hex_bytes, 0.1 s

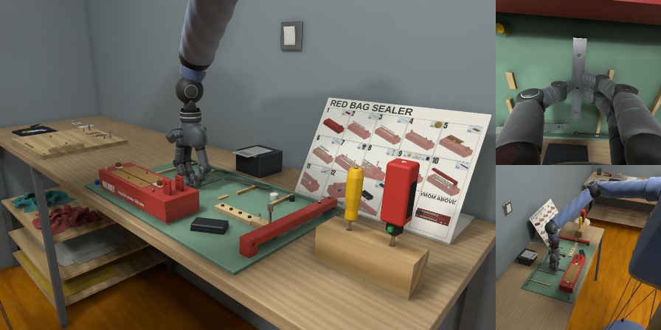R -162 375 1037, 0 100 0, -72 0 70, 12, tips 0 -18 177, 15 16 178, -15 17 178. Camera 406, 0 30 95, 100 0 0

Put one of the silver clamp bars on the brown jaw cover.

800801800800800800EB0800800800800800800800800800
